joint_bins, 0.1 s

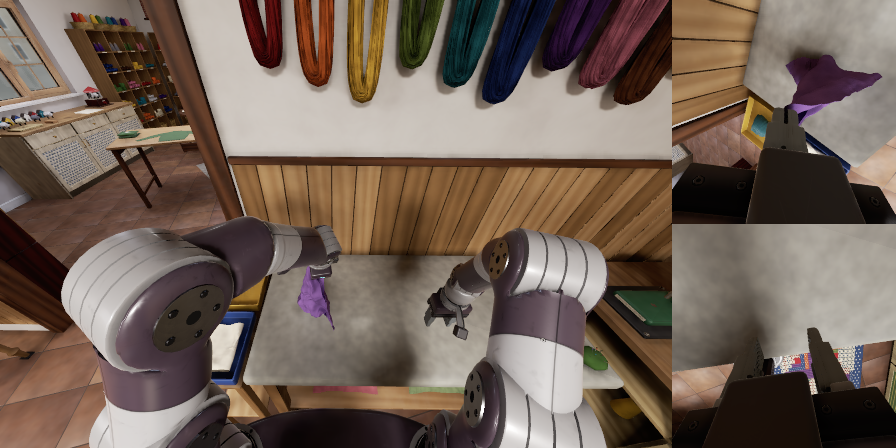R joints 22 9 33 108 6 26 -27, 386 -302 1018, 8 1 -100, 0 -100 -1, 50. L joints -30 9 2 118 -41 33 -17, 464 62 1182, 52 11 -85, -83 -17 -53, 2. Torso joints 785. Base. Camera 39 10 1674, 78 0 -63, 0 -100 1

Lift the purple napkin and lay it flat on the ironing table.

128 128 129 128 128 128 128 136 128 129 127 129 127 127 129 7 136 128 128 128
